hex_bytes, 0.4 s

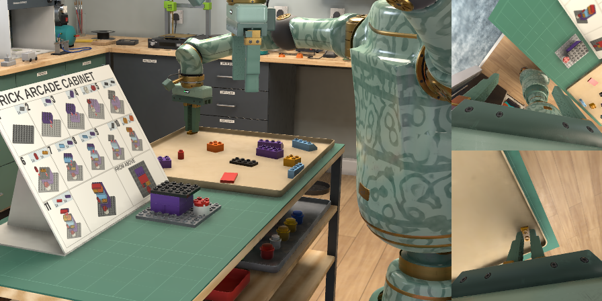R -91 477 2098, 0 100 1, -81 0 58, 14. L 33 193 1211, 0 100 0, -15 0 99, 110. Base. Camera 499, 0 25 97, 100 -1 0

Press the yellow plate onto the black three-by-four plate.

7FA7FD80D800800800FFF800800800800800800000800800800
